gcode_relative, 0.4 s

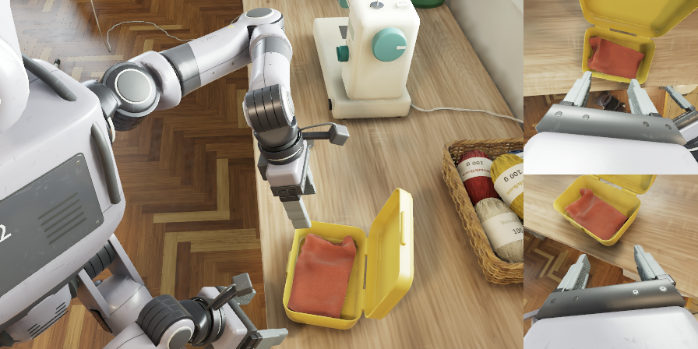R 375 217 73, 18 74 -65, 97 -23 0, 80. L 330 375 182, 25 17 -95, 52 -85 -1, 66. Camera 686 -136 877, -47 53 -71, 75 66 0

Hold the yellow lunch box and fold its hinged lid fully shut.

T1 G91 G1 X2.6 Y23.0 Z-18.5 A0.0 B-0.1 C-0.9 S80.0
T2 G91 G1 X34.9 Y24.0 Z11.9 A0.3 B-1.1 C0.0 S65.8
